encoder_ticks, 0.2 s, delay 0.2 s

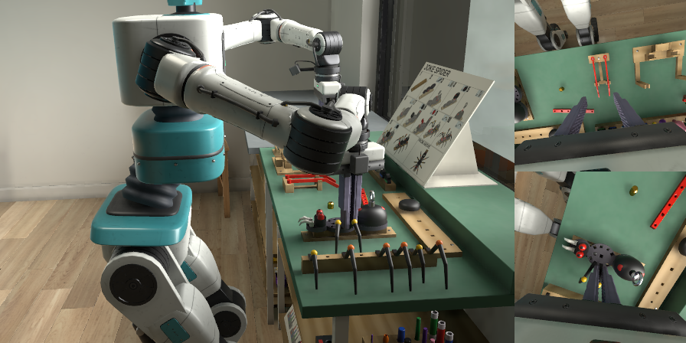R joints 69 41 -81 113 -106 91 -34, 398 -150 50, 0 1 -100, 97 25 0, 7. L joints 100 47 -102 115 -85 83 -113, 409 192 136, 0 0 -100, -2 100 0, 64. Torso joints 327. Base. Camera 161 -1146 497, 4 95 -31, 100 -5 -2
2835,2513,1124,3333,842,3084,1661,7,3191,2588,889,3352,1077,2998,765,64,327,0,0,2048

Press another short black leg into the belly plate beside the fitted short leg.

2836,2509,1123,3333,841,3090,1666,22,3192,2588,890,3352,1079,2999,765,64,327,0,0,2048
